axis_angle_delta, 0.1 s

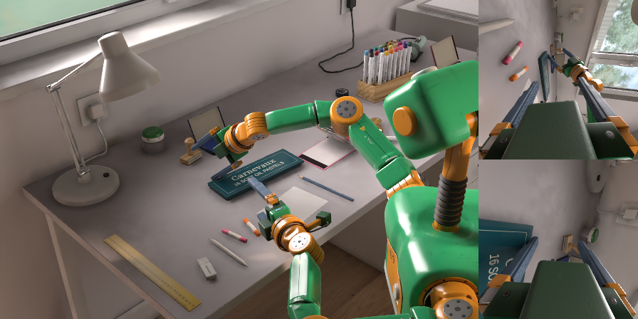R 521 -463 55, 60 -44 -67, 53 -40 74, 80. L 384 -228 99, 40 -91 -13, 19 -6 98, 80. Camera 357 833 858, 5 -85 -52, -100 -3 -5

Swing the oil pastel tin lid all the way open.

right position: -1.4 1.6 0.0; rotation: 0.61 0.79 0.02 0.2; gripper: 8.0
left position: 0.0 0.0 0.0
